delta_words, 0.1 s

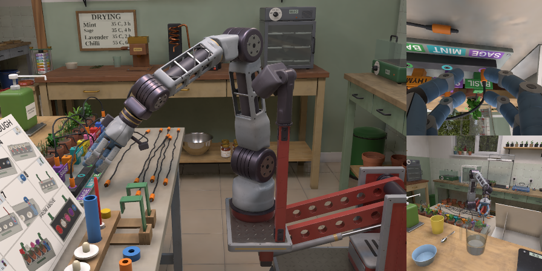R -309 403 1052, -66 75 -10, 16 1 -99, 26, tips 18 -21 147, 18 21 147, -18 21 147, -18 -21 147. Base. Camera 1295, -1 30 95, 100 2 0

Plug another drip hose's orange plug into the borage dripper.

R right 31 up 24 away 52 tipaway 6 ccw 4 tipright 5 close 1t500500500i500499500r500500500 B500500500
